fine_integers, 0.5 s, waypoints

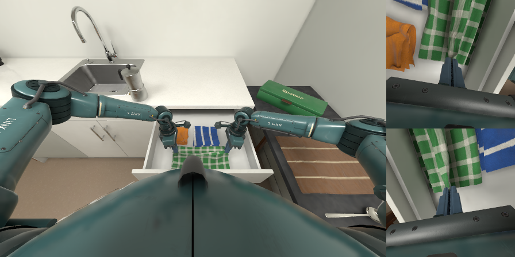R 419 -168 849, -18 16 -97, 98 0 -18, 2. L 417 85 854, -18 -15 -97, -98 0 19, 2. Base. Head 0 52. Camera 105 0 1415, 62 0 -78, 0 -100 0
41867,-16842,84910,-20714,-20314,293,215,41750,8479,85439,20670,-20361,-346,157,0,0,0,-16,8992

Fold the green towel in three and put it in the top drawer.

46613,-16869,80852,-19766,-18975,2576,0,46660,8459,81110,19597,-18979,-2553,179,-1,19,1,-16,8981
